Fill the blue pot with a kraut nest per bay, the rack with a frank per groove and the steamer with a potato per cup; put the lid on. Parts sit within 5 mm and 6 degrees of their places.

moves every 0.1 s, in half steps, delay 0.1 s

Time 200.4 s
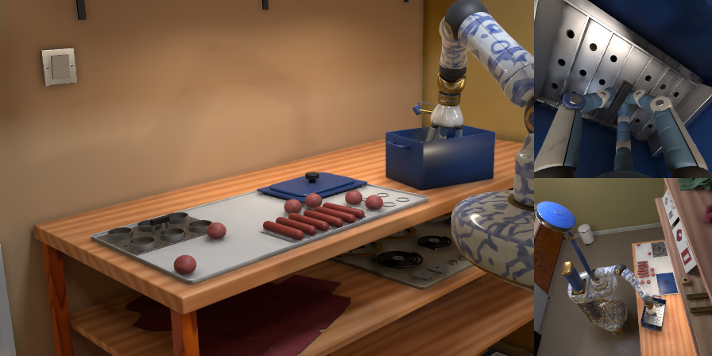C515 R614615728493599512591502541009t500480646i508505645m494505646e609521647

Rt500494500i506503500m494503500
Rt500488500i512507501m485507501
Rt500490500i512506501m486507501
Rt500497500m487506501
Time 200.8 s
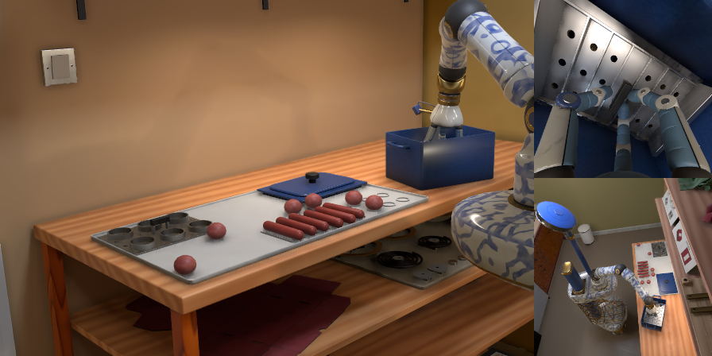C515 R614615728492599512591502541021t500474646i513508646m489508646e609521647

Rt500502500i505502500m489505501
R502500501t500505500i502501500m490504501
R502498501m491504502
R500496500
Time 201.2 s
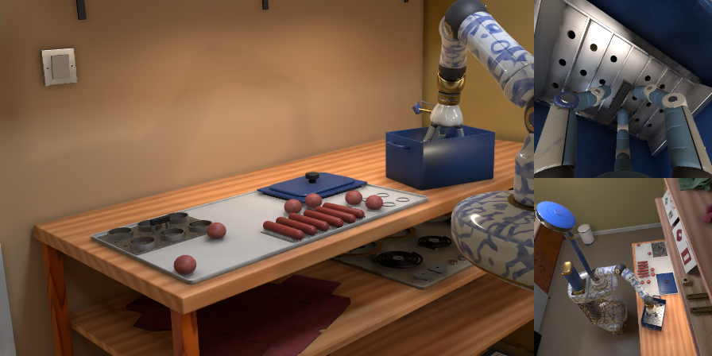C515 R614615728493599512591502541037t500473646i522513646m477513645e609521647

R500496500m495503502
Rm502499500
Rm504498500
Rm505498499
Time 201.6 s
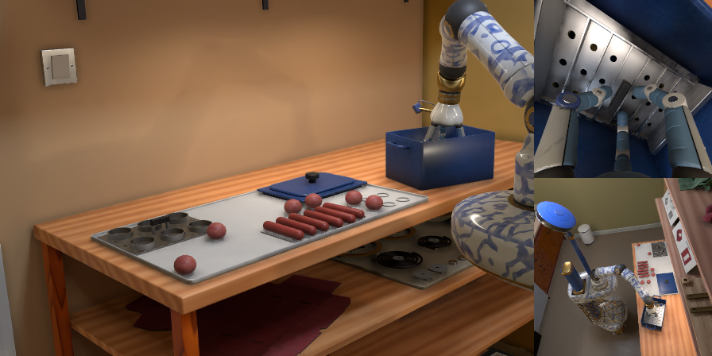C515 R614614728493599512591502541039t500474646i522513646m473515647e609521647

Rm503499500
R500496500
R500478500
R500456500
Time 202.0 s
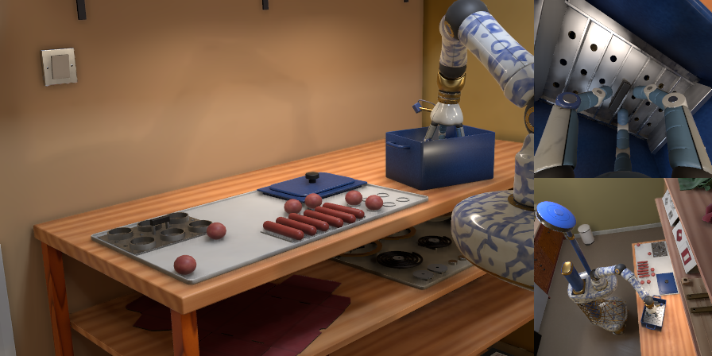C515 R614613728492599512591502541036t500474646i522513646m477513647e609521647

R498430499
R495410497500498500500t500497501i504502501m498501500
R485414482498488499500t500491501i508505501m493504500
R473434469498476499500t500486500i513507500m488507500
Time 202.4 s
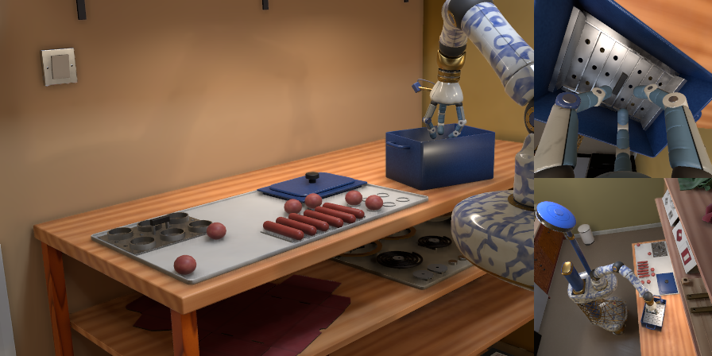C515 R613597728492599512590502543039t500472647i524513647m476514647e610515643

R461464458500470497500t500483500i515509500m485509500
R456490452498466496500t500483500i516509500m484509500e479472463
R453500448498462496500t500483500i516509500m484509500e481476465
R453504448498462496500t500483500i516509500m484509500
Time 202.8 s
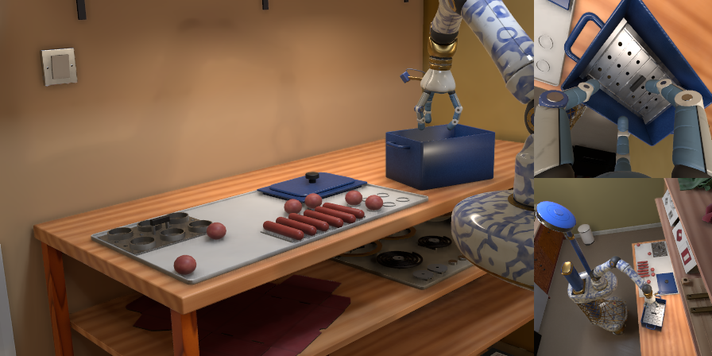C515 R604591718492599510577500563079t500452647i541523647m459523647e608507635

R453502448497462498500t500482499i516510499m484509499
R453502448498464499500t500483499i516510499m484509499
R455502449498464499500t500482499i516509499m484509499
R455502449498464499500t500485499i516509498m484509498
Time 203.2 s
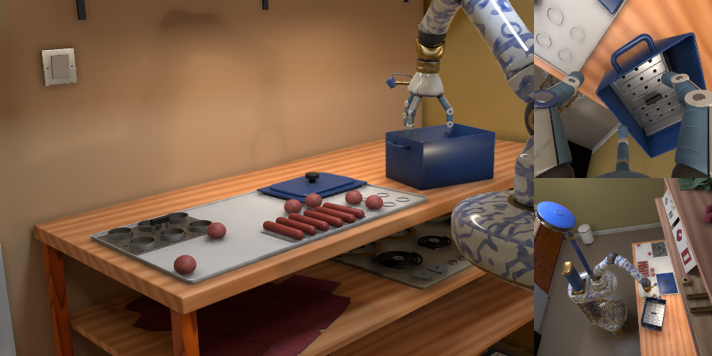C515 R594591706491599507556499583124t500429647i561535647m440535647e605502627

R454502451498464499500t500486497i513507497m487508497
R454500451498462499500
R453500448498462499500t500495498
R453502448498464499500
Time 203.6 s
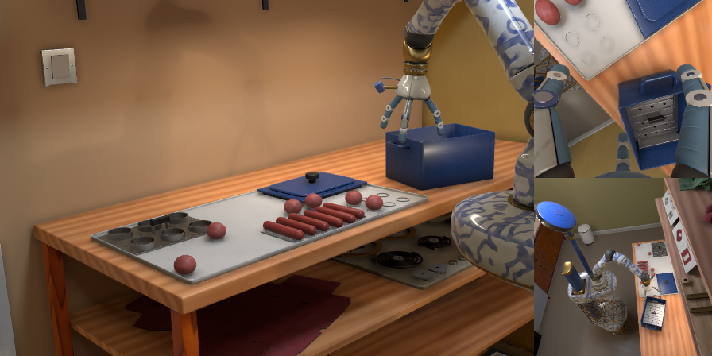C515 R584592695491599504530499595142t500413644i575543644m425544644e605498620

R453502448498464499500
R454502451497464500500
R457504450499464502500t500501500
R453506448499462502500
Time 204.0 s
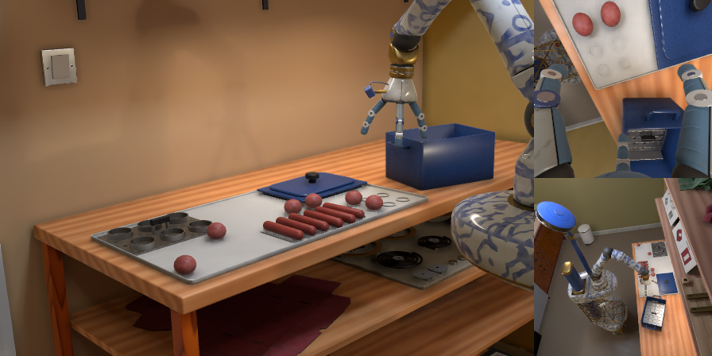C515 R573592684490600501503499600142t500412643i576544644m424544644e604495615

R453510448499462502500
R454512451500464500500
R454516451500464500500
R453518448499464502500
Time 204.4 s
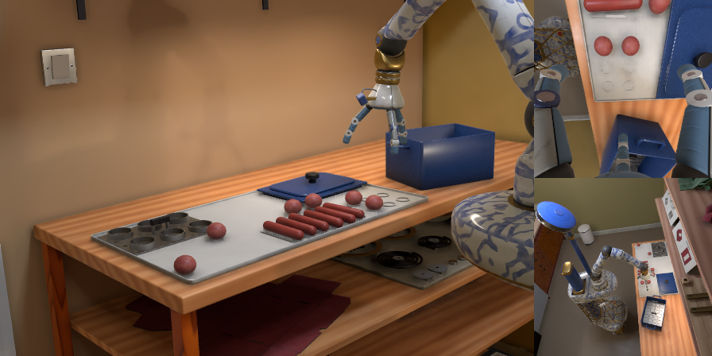C515 R563595672490599499474499597142t500413643i576544644m424544644e604493611

R453520448499464502500
R455520449499462502500
R455520449499462504500
R455520449499464504500
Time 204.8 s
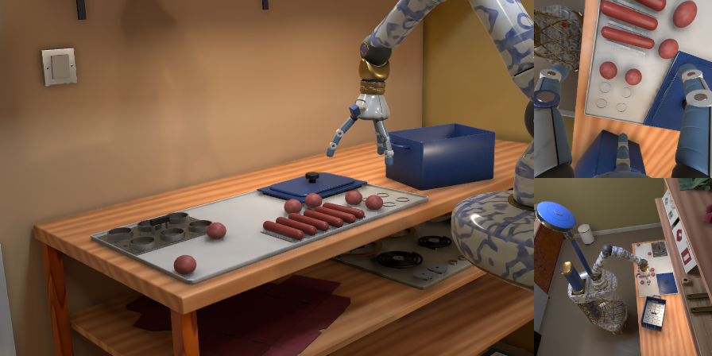C515 R553599661490599496447498585142t500413643i576544644m424544644e601494609

R453520448500464503500
R453520448500464503500
R453520448499462504500
R454520451499462504500
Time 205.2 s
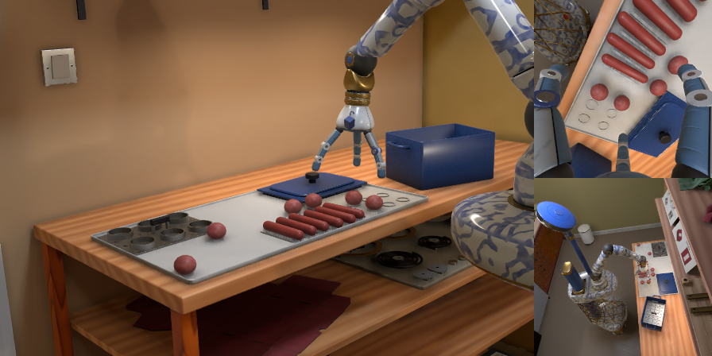C515 R542604649489599493426496567142t500413643i576544644m424544644e598495608

R454520451499464504500
R455520449499464504500
R457520450501464506500
R459518454501468506500e476512493
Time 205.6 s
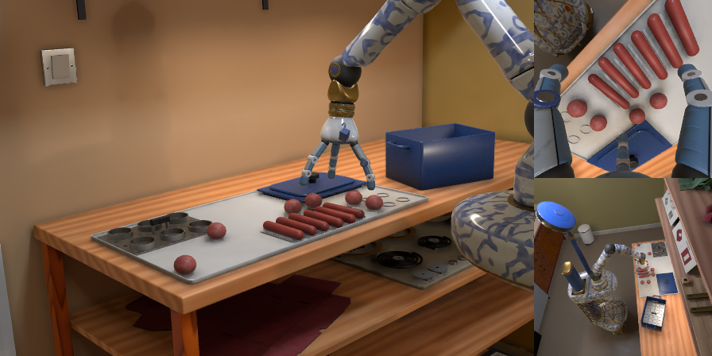C515 R532608638489599490410494543142t500413643i576544644m424544644e593497608

R468512465499476504500
R480508476500484503500
R491504491
R498500496499498502500
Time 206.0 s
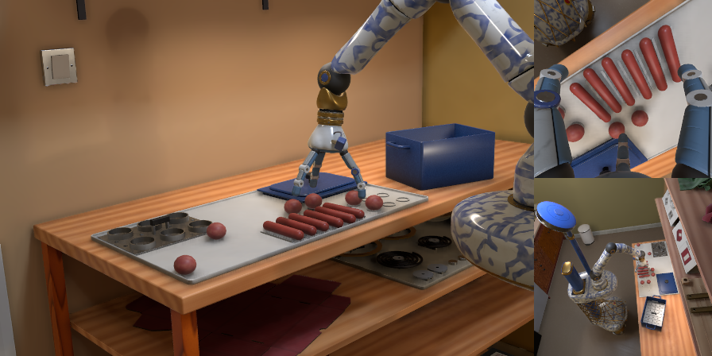C515 R526611631488599488404491528142t500413643i576544644m424544644e590499607

hold
R502500501500500500500
R500502500
R499514502
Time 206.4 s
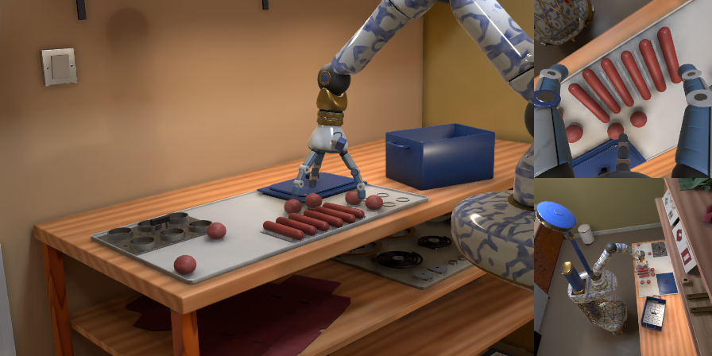C515 R526611631487598488404491527142t500413643i576544644m424544644e589499607

R499528502
R500544500
R500552500t500502502i496498502m504497502
R500544500t500508504i491495503m506496503
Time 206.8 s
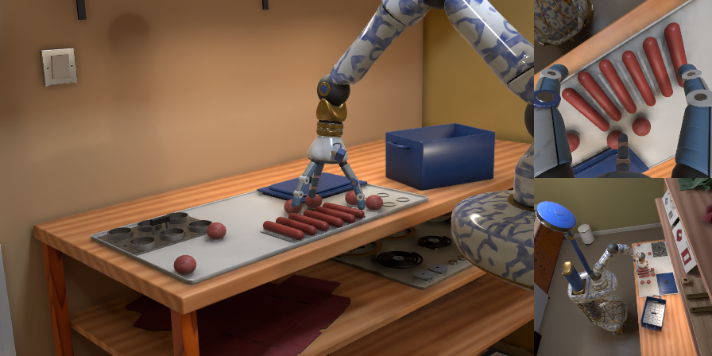C515 R526619631488598488404491528142t500413643i576544644m424544644e587502609

R500528500t500511503i490494503
R501512498i497498501
Ri497498500m505497500
R500500500t500499500i498499500
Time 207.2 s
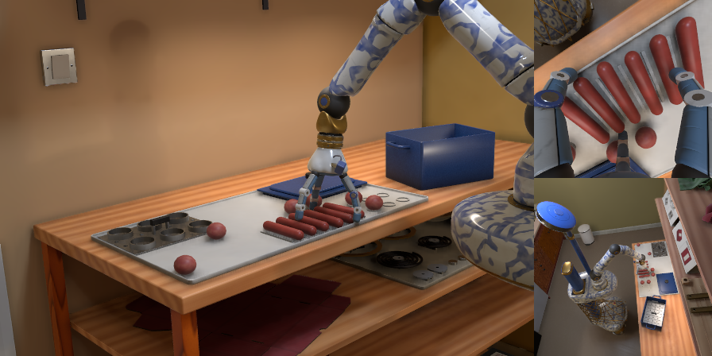C515 R526624631488598488404491528141t500423647i568539647m430540647e584505611

Ri498499501m502499501
Rt500504502i494497502m504497503
Rt500509503i489494503m509494504
R502498501i489494503m512493504
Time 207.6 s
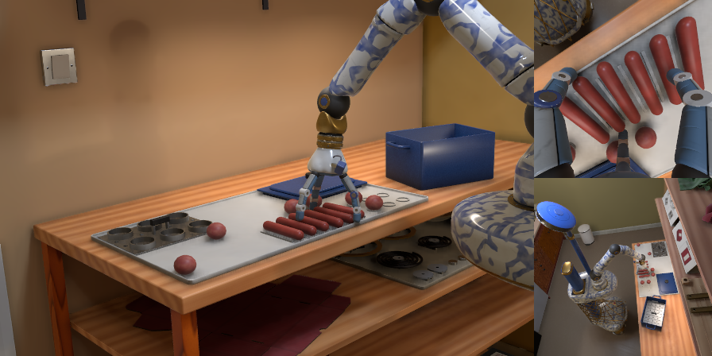C515 R526624631487598488404491528136t500423647i563536648m433539647e584505611

R502482504t500509502i491495502m512492503
R505462506m510491503
R524448524500502500500t500509501m508489502
R543442547501504498500
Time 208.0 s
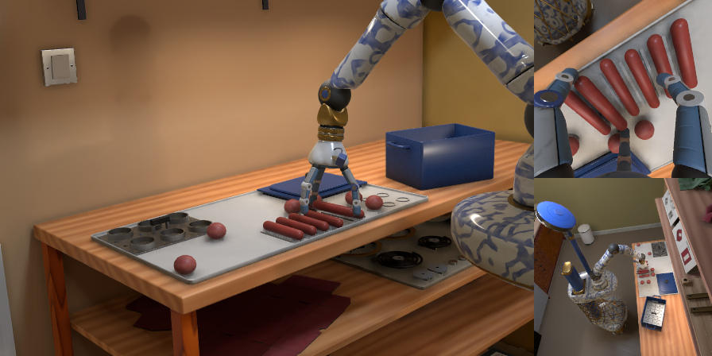C515 R526620631487598488404491528126t500424648i553531650m437541648e586503610

R556448563501506498500t500508501i500500499m505489502
R564458569501508498500t500505501i504502498m502491501
R567464571501508498500t500503501i507504498m501493501
R568464574504506498500t500502501i508504499m500494501
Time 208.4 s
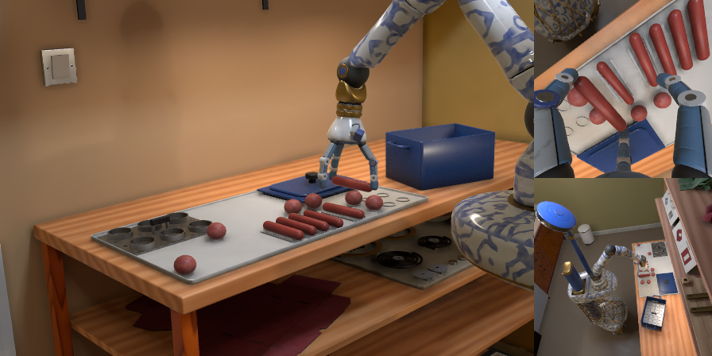C515 R540608646487599490406491533127t500424647i554531649m434540647e596497611

R567466571504506498500i506504499m501496501
R567466571501508498500t500502501i504503499m501498501
R568464574501508498500i503502499
R566464573504506498500t500501500i503501499m501499500
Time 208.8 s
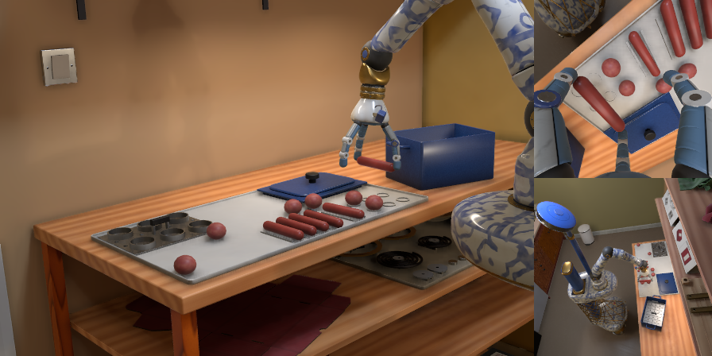C515 R555600662488599492408491537135t500423647i561536648m432539647e604494614

R567466571504506498500t500503500i499499500m505497501
R568468574501508498500t500507501i494496501m509494502
R568474574501508498500t500508502i492495502m510493503
R569480575504508498500t500508502i494496501
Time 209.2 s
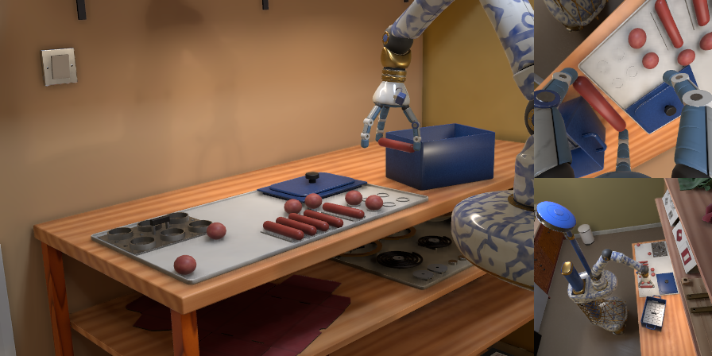C515 R570593679488599494410491542131t500424647i559534648m435539647e610494617

R569484575504508498500t500506501i499500500m505493502
R571488577503508500500t500505501i503502499m502494501
R571494579503508500500t500504501i504503499m501495501e510522539
R573498578504508498500t500503501i504503499m501495501
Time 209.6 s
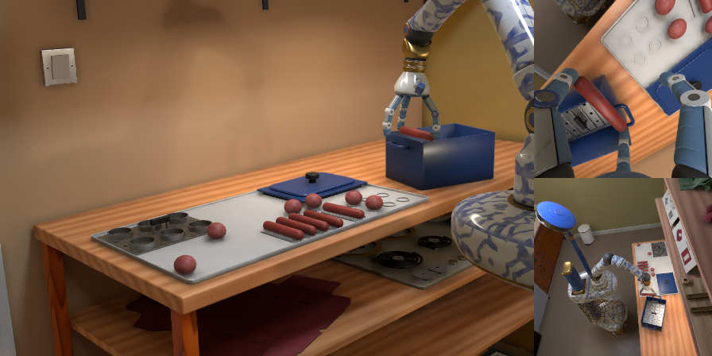C515 R586590696488599497412491547130t500424647i557533648m434540647e614497625

R571500577504506498500i504502499m501496501
R573500578503506500500t500502500
R571500577503508500500i502501499m502498500
R569500575506508499500
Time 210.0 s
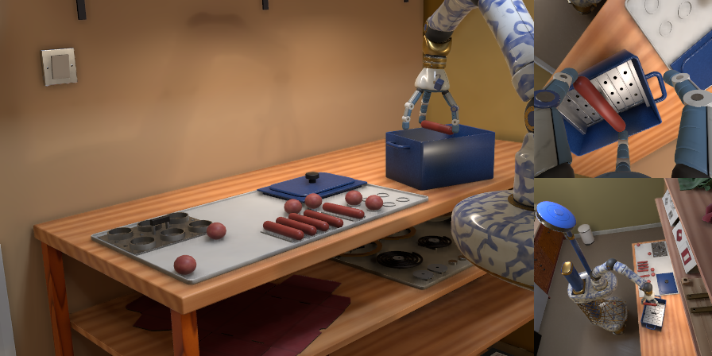C515 R602589713489599499415491552134t500423646i561535648m433539647e618504635

R568500574506508499500i501501500
R562500568503508500500i501501500
R547500552503506500500t500502501
R530500533
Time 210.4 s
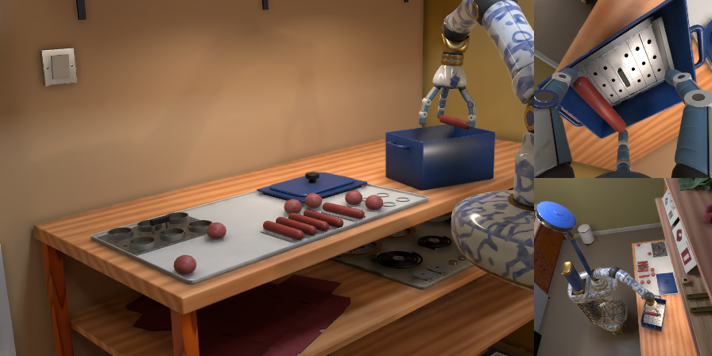C515 R616590729489599501418490557135t500424646i562536647m433540646e624515646

R516498516
hold
Rt500502500
hold
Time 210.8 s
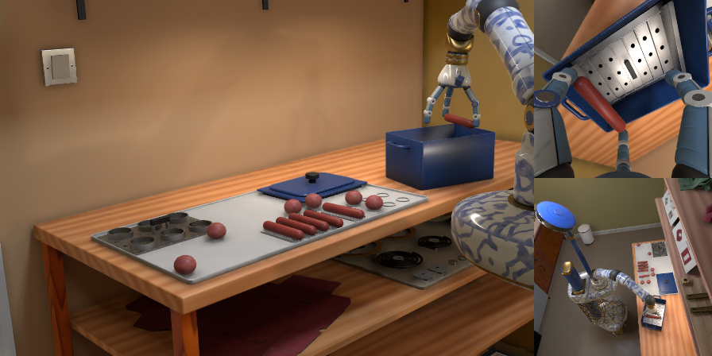C515 R619589732489599502418490557135t500423647i562536647m433540646e626519650

R500502500i501500500
R505516503497502498500
R509534509495502497500
R514558512492502497500
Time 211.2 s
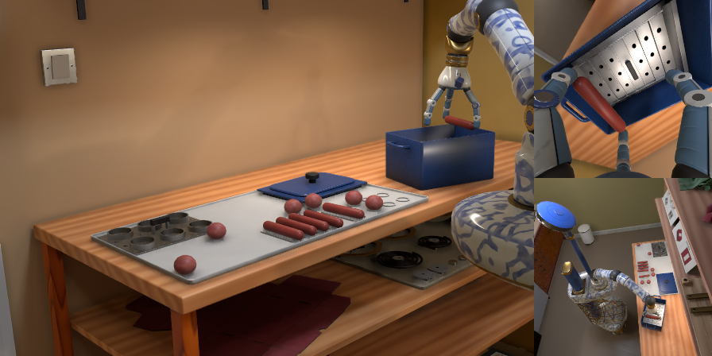C515 R620592732490600501419491558136t500423646i563536647m433540646e626520650

R518576510491502496500
R516580509
R511570505
R506550502
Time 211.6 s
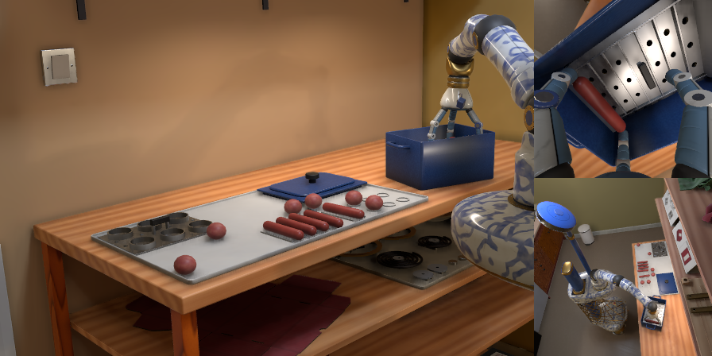C515 R623608734492600496419496559136t500423646i563536647m433540646e627531656

R504530501t500501501m501498501
R500514500t500501500m500499500
R497502498t500499500m499500500
Ri501501500m499501500
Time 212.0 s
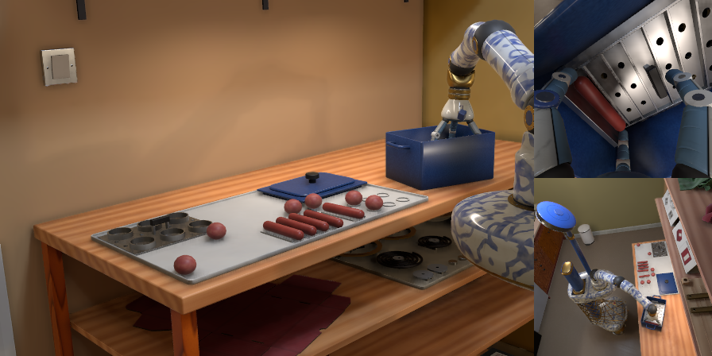C515 R624614735492600496419496559136t500423646i563536647m432539646e628534658

Rt500497500i502501500m498502500
R500500500t500495500i507504500m496503500
Rt500494500i507504499m496502500
R500500500t500497500i505503499
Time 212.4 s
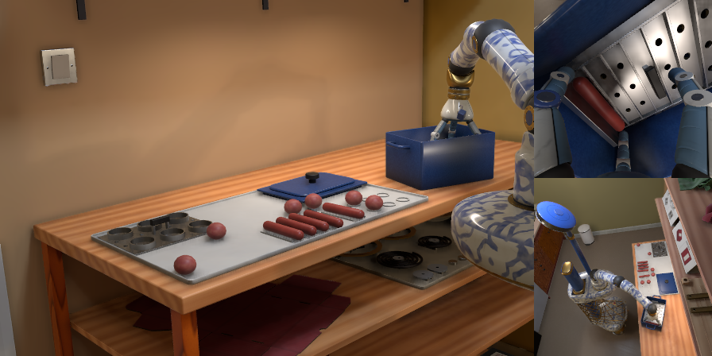C515 R623614734492600497419496559142t500418646i569539647m429542646e627534657

hold
R500496500
R500480500m501499500
R500458500i501501500
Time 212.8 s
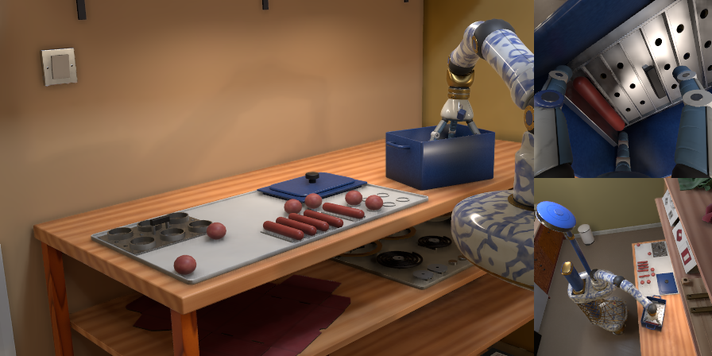C515 R623614735492600497419496559142t500417646i571541646m427543646e627534657

R500428500
R497408498t500498499i502501499m498501499
R484408481499498502500t500496498i503502498m496502498
R465422463t500496498
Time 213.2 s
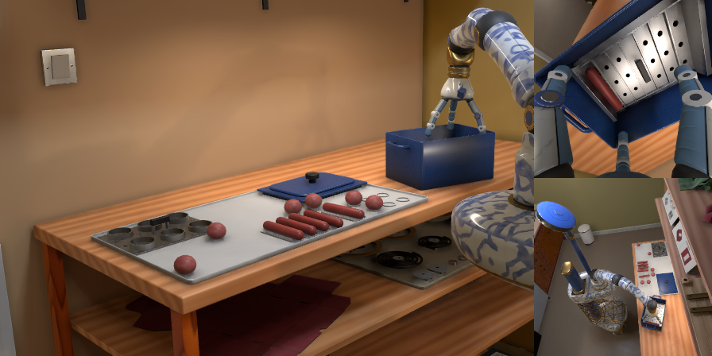C515 R623599734492600497419496559142t500416646i573542646m428542646e628529655

R445454442497496500500i502501498
R432484426497494500500t500499499
R426498421499494502500e459434440
R426502421499494502500
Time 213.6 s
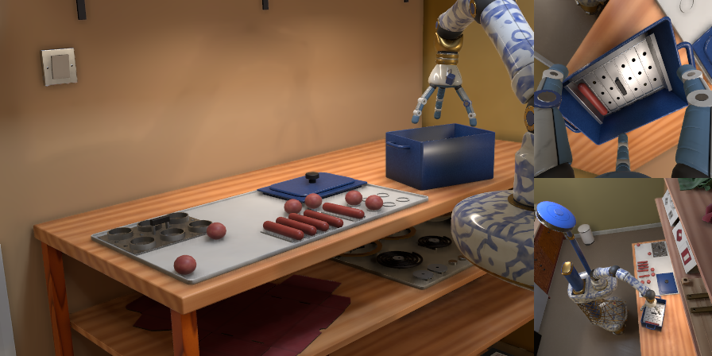C515 R610589720491600496417495556142t500413644i575543644m425543644e622514645

R426502421497494500500
R426502421497494500500
R427502422497494500500
R427502422498494503500
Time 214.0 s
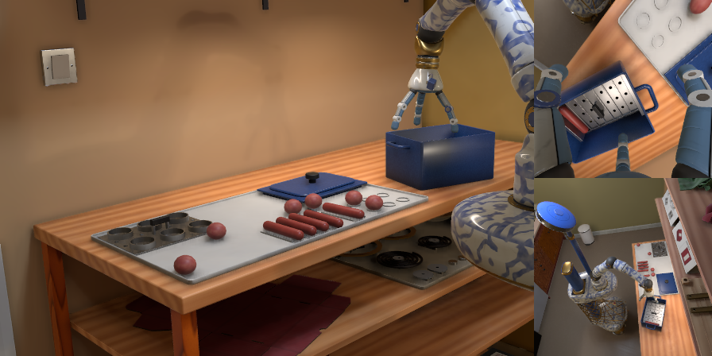C515 R593589703491599495415495552142t500412644i575544643m425544644e615502632

R425504423498492503500
R426506421
R426508421497494500500
R425512423496492502500
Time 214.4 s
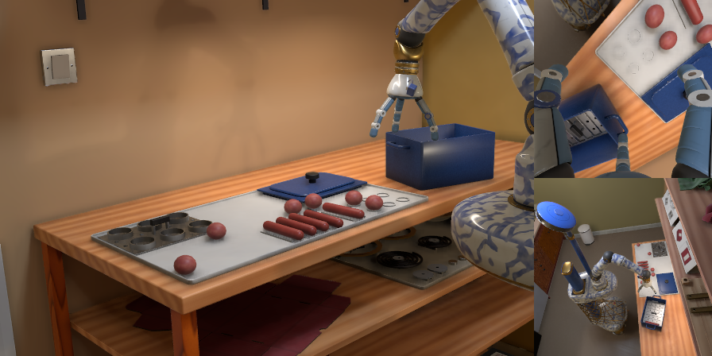C515 R577591685490599494412494548142t500412644i575544643m425544644e611496622

R428516425498494503500
R426520424499494502500
R429522423499494502500
R429526423498494503500
